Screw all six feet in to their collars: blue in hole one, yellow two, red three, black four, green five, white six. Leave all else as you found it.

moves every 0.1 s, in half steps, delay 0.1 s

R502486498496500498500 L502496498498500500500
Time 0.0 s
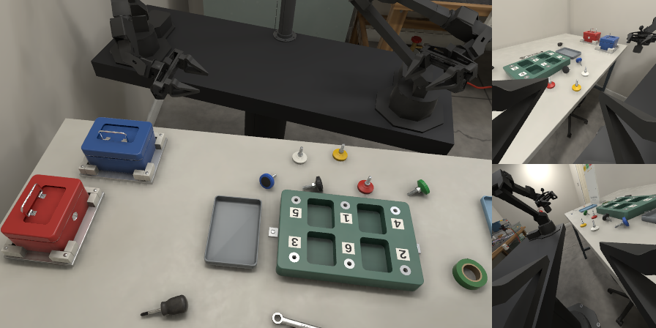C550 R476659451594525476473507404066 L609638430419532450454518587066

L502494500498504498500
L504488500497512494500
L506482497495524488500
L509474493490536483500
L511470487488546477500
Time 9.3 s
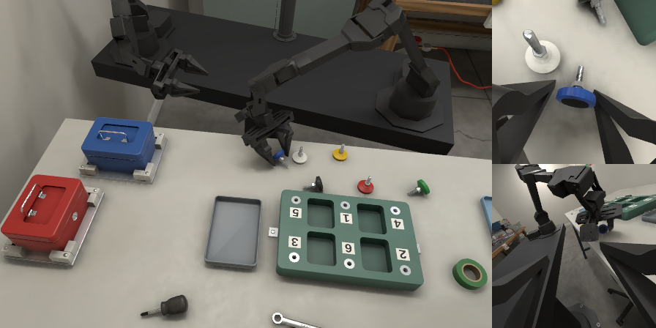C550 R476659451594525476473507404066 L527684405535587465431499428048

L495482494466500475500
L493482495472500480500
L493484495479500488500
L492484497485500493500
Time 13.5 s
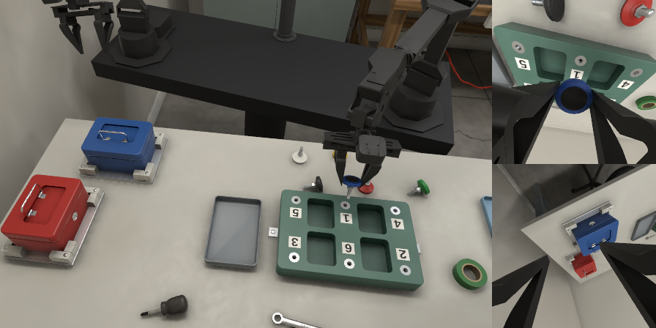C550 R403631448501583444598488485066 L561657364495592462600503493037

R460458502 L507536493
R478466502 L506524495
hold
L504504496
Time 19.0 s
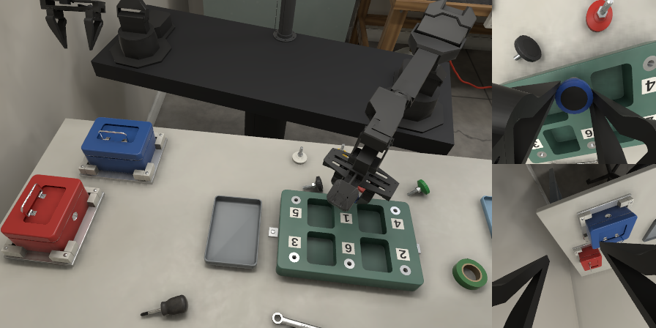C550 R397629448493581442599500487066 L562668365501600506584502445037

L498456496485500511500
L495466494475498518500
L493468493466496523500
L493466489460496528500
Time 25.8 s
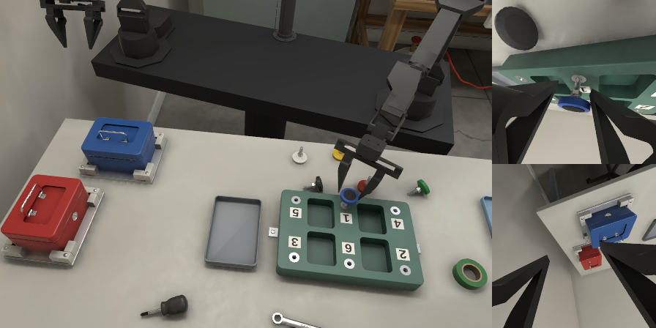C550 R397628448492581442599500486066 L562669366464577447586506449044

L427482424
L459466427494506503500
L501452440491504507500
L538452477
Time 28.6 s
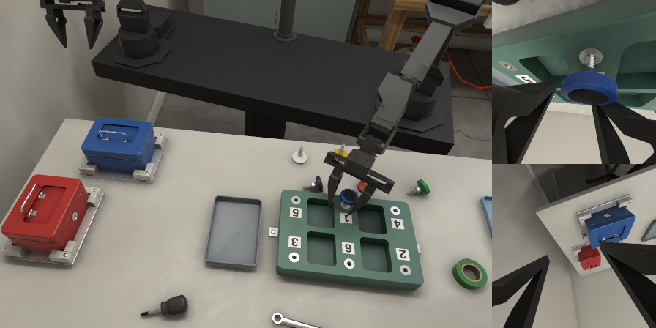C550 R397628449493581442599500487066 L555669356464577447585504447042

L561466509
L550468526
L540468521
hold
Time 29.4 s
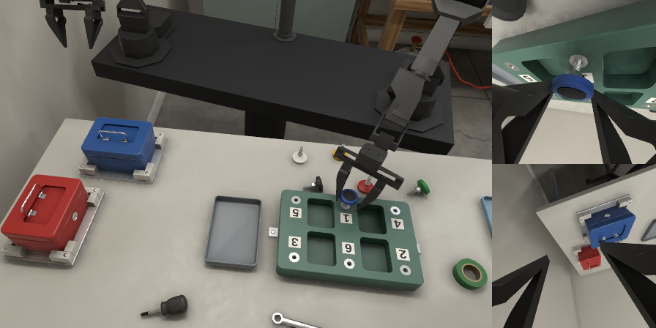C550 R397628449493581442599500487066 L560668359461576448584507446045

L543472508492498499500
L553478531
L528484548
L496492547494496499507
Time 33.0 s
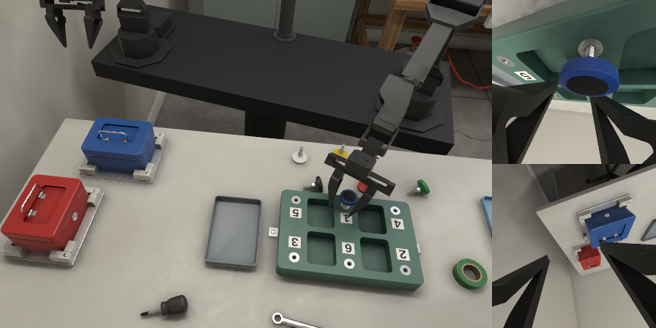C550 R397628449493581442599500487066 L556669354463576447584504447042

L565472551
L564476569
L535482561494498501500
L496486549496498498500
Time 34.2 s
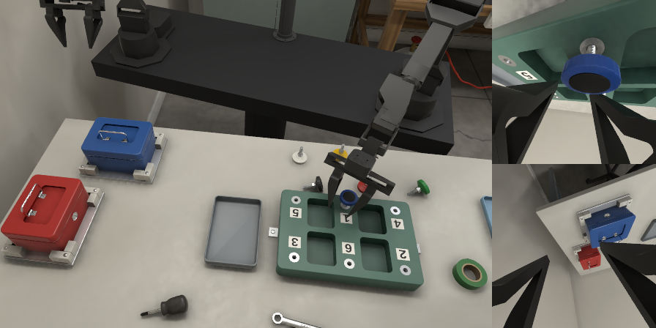C550 R397628449493581442599500487066 L556668354463576447584504446042

L552476524
hold
hold
hold
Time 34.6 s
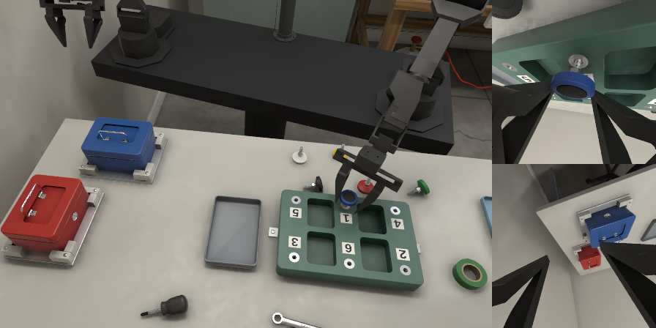C550 R397628449493581442599500487066 L560669358461576448584507446045

hold
hold
hold
L545476506
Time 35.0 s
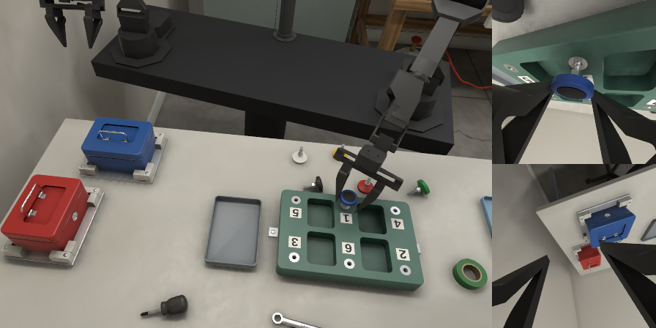C550 R397628449493581442599500487066 L560669359461576448584507446045

L553480531492498499500
L530484548492498499506
L498488546494498499500
L463496511498496498500
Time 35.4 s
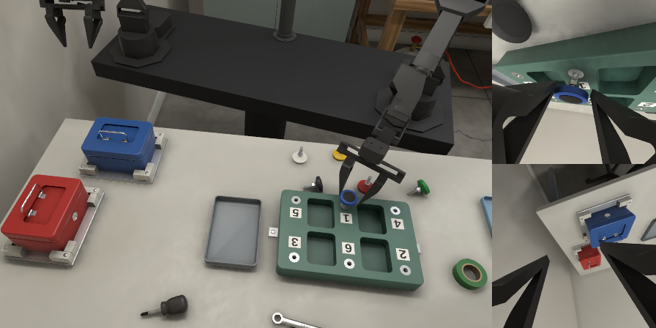C550 R397628449493581442599500487066 L563669364461575447584506446042

L438496475498500498500
L429494442498504498500
L423488428
L458470431494506505500
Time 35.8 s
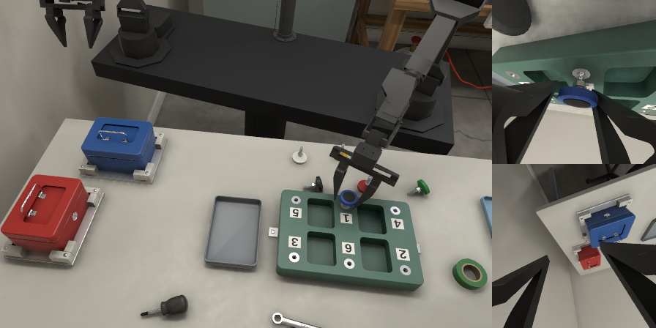C550 R397628449493581442599500487066 L559671360465577446586504449043

L499456444493504507500
L538458477
L565472512
L566476548495496507500
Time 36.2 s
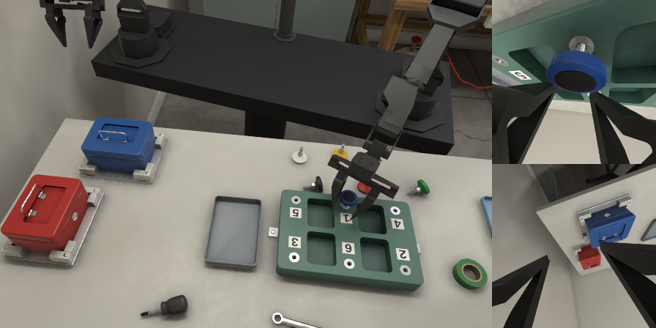C550 R397628449493581442599500487066 L558670354463576447584504446042

L564478567
L536482563494498501500
L496488551
L461494515498498498500
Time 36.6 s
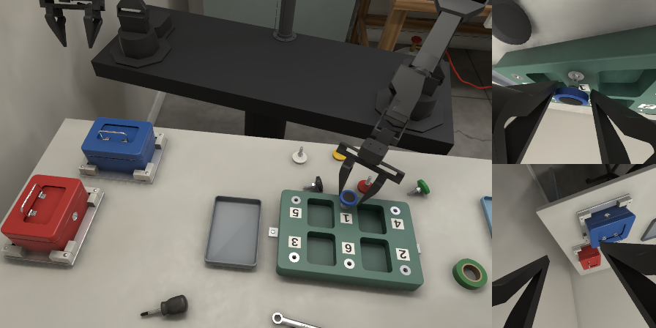C550 R397628449493581442599500487066 L563670364461576447585506447042

L434494480498502498500
L429492446
L428488432
L460470435494506503500
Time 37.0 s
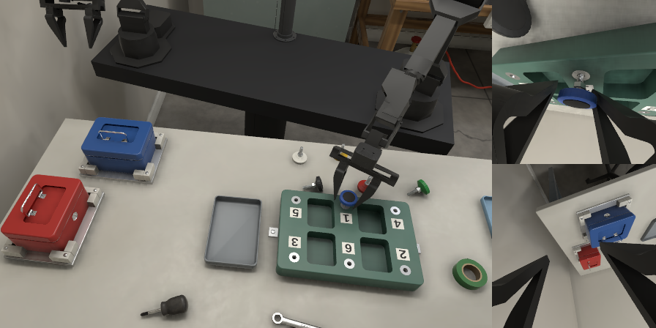C550 R397628449493581442599500487066 L559671360465577446586504450043

L499452446493504507500
L534452477
L561466513
L564472547
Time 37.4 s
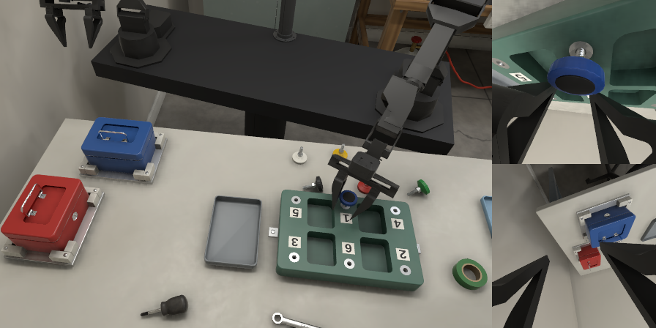C550 R397628449493581442599500487066 L558670354463576447584505447043

L568476562
L535480559
L496484547494496501500
L461490511496498498500
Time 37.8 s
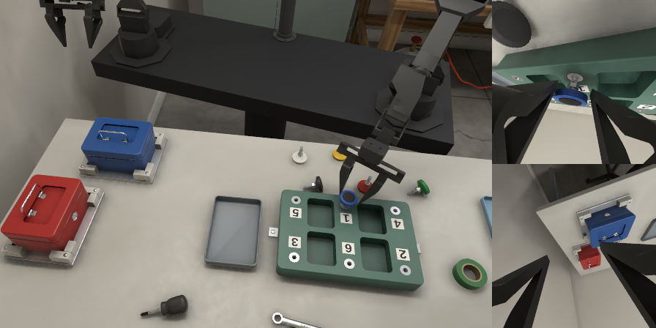C550 R397628449493581442599500487066 L564670365462576447585506447041

L434488478496502498500
L431488442
L427484428
L458466431494508505500
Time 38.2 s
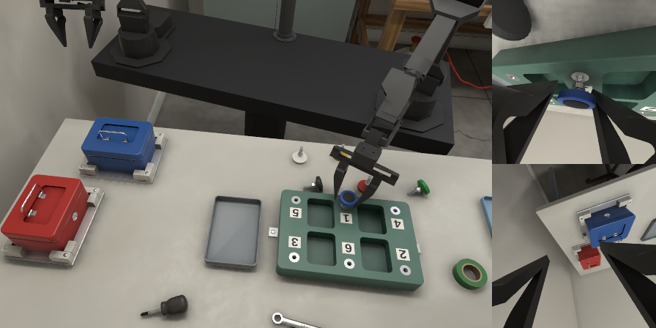C550 R397628449493581442599500487066 L559671361465577446586504450043

L499450442493506507500
L534452475493502509500
L559470511
L562476547
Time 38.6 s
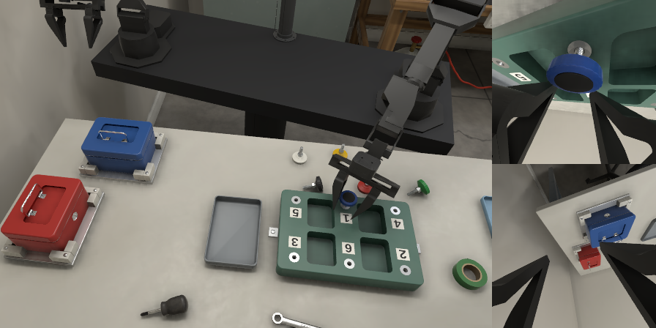C550 R397628449493581442599500487066 L559670354463576447584504446042

L564480563
L537484559
L500488548494498499500
L467494515498498498500
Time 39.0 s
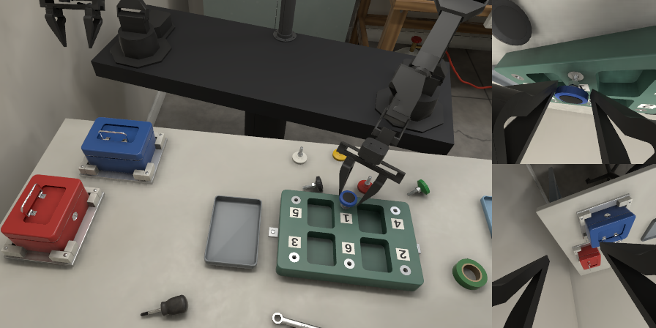C550 R397628449493581442599500487066 L563670364461575447584506446043

L440492479498502498500
L433490444
L429486428496506500500
L460468431494506503500
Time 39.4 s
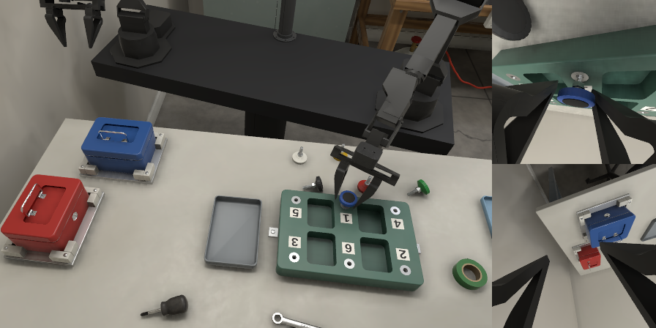C550 R397628449493581442599500487066 L560671361464577447586505449043

L499452442493504507500
L536452475
L559468507
L548470524
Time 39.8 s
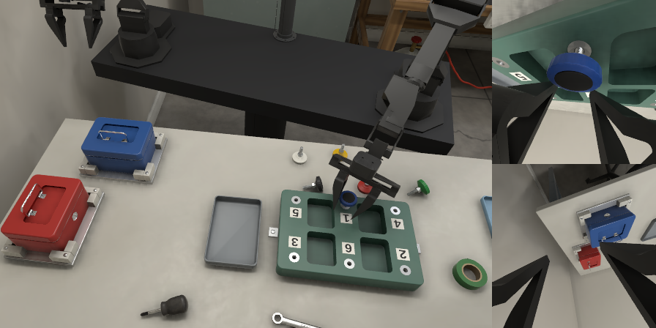C550 R397628449493581442599500487066 L559669354462576447584505447042

hold
hold
hold
hold
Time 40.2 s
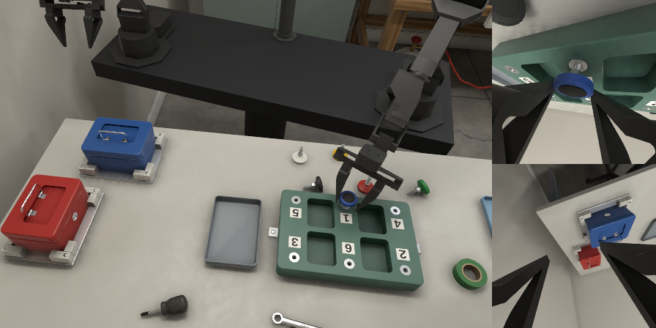C550 R397628449493581442599500487066 L561669359461576448584507446044

hold
L545476506490498499500
L553478529
L530486546492498497507
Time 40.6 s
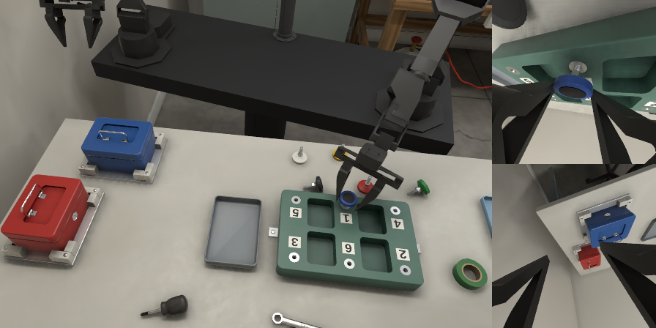C550 R397628449493581442599500487066 L561669361460575448584507446044

L494492543496496498500
L461498511498498498500
L438496479498502498500
L433494448498504498500
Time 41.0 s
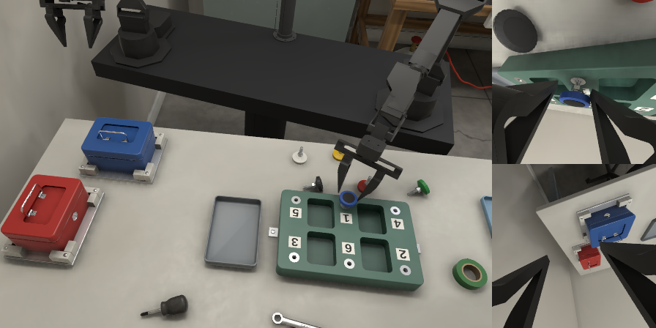C550 R397628449493581442599500487066 L563670366464576446586505449043

L430488434
L460472437496506504500
L499456446493504507500
L536458479
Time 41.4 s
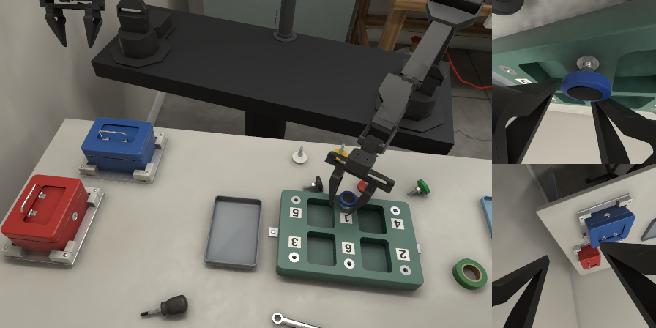C550 R397628449493581442599500487066 L556670357464577447585504447041

L559470513
L562476547
L564478561
L535482557494498501500
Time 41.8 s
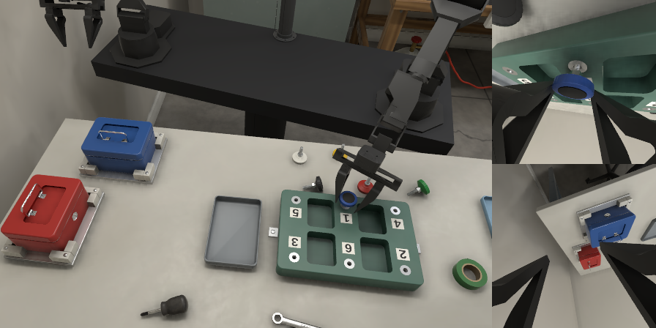C550 R397628449493581442599500487066 L561670360461576448584506446044

L498486546
L463492513498498498500
L438490479498502498500
L433490444
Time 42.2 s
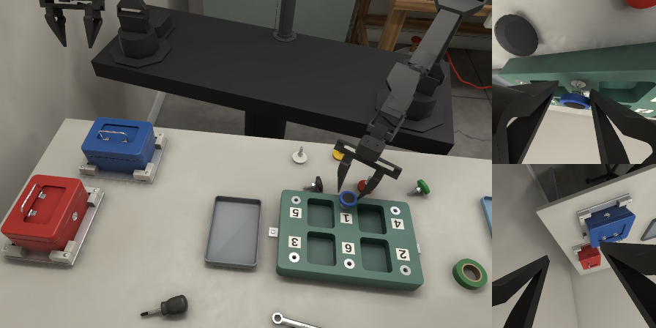C550 R397628449493581442599500487066 L563671367464577447586506449043

L429486426
L456468432494506505500
L497452444493504509500
L534452479
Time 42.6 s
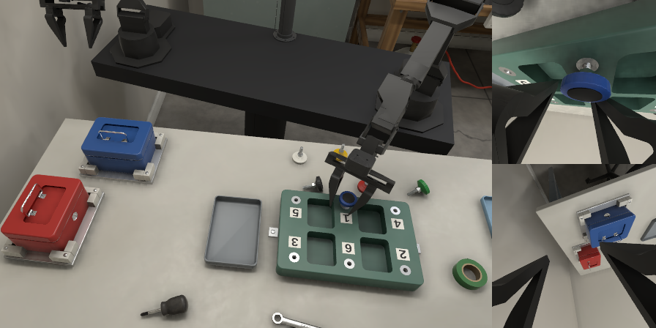C550 R397628449493581442599500487066 L556671357464577447585504447041

L559466513493498507500
L562470547
L563474559
L533478555492498501500
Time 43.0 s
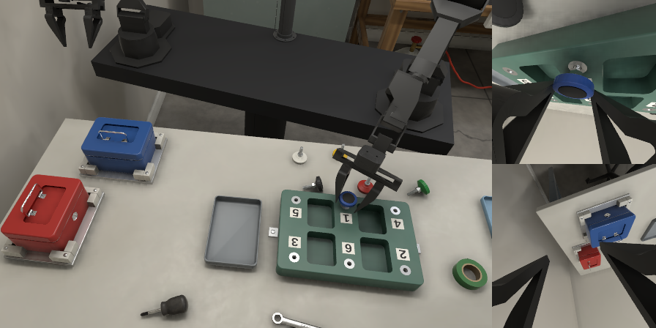C550 R397628449493581442599500487066 L561670361461576448584506446044

L494484545494498501500
L459490514498498500500
L436490480498502498500
L431490446
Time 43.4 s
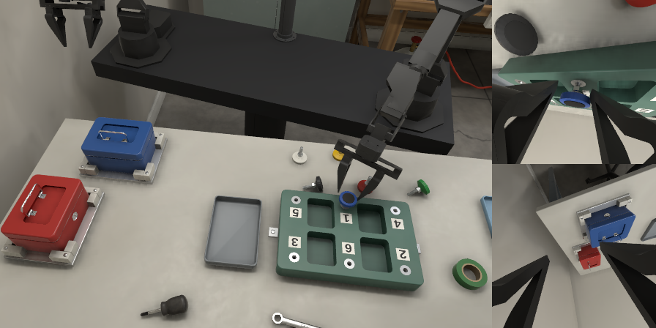C550 R397628449493581442599500487066 L563671367463576447585506448043

L430486430496506500500
L458470433492506505500
L499454446493504507500
L536456477491502509500
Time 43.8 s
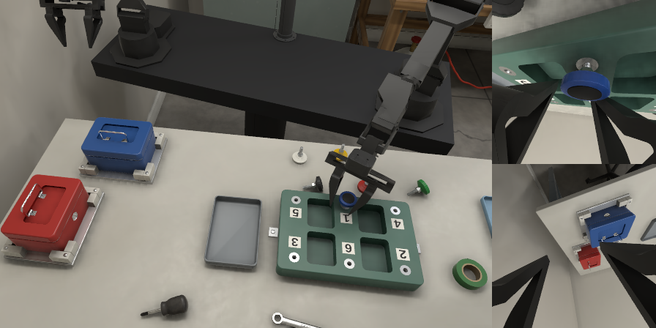C550 R397628449493581442599500487066 L556670357464577447585504447041

L561468511
L564474545
L564478563494498503500
L535484559
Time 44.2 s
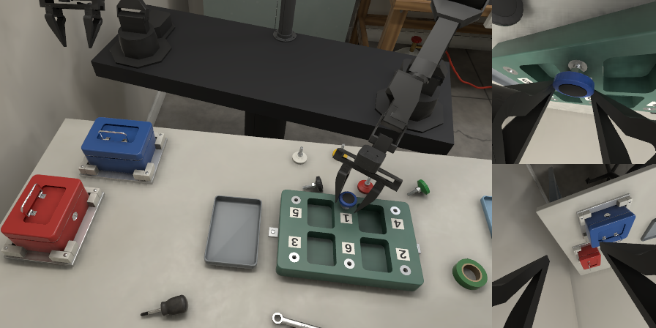C550 R397628449493581442599500487066 L561670360460575448584506446045

L496488549496496498500
L461494513498498498500
L434492480498502498500
L433490444
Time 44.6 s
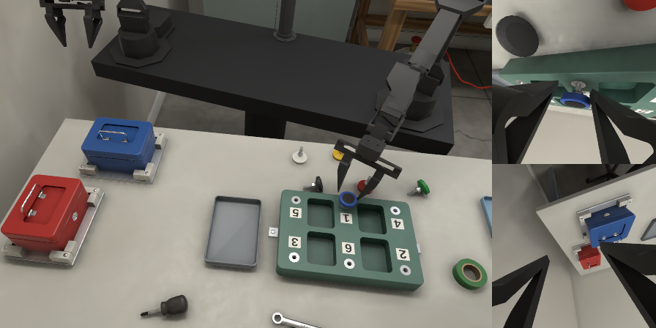C550 R397628449493581442599500487066 L563671367464577447586506449043

R500484500 L429486428
L458472433494508505500
L497458446493504507500
L534458477
